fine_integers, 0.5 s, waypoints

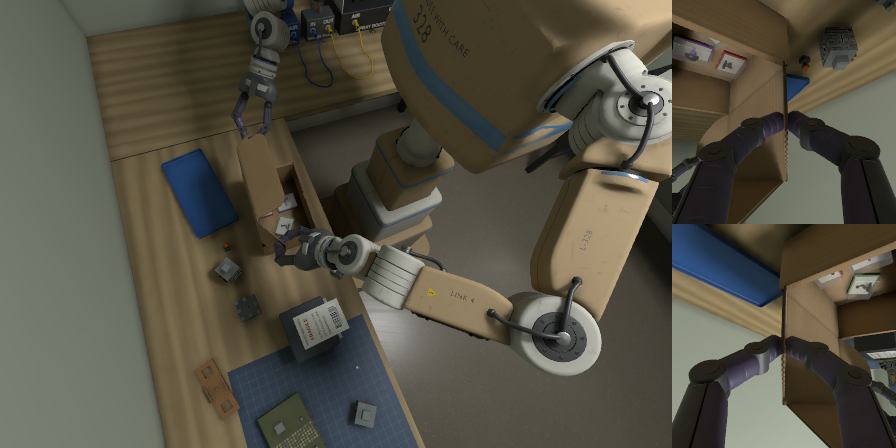R 456 -144 183, 50 48 -72, -73 68 -5, 0, tips 0 -8 145, 0 6 145. L 479 147 183, 42 -55 -72, 82 56 5, 0, tips 0 9 145, 0 -5 146. Base. Camera 511 355 828, -23 -29 -93, -91 41 10
45556,-14356,18321,-9718,21888,3293,0,0,-765,14509,0,647,14541,47866,14673,18301,11470,21174,-3980,0,0,859,14537,0,-546,14586,0,0,0

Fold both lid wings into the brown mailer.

43161,-11009,17507,-2987,22765,4338,0,0,366,13933,0,-1013,13688,44856,11867,17344,4872,22671,-5135,2,0,-321,13948,0,1233,13634,0,-1,0
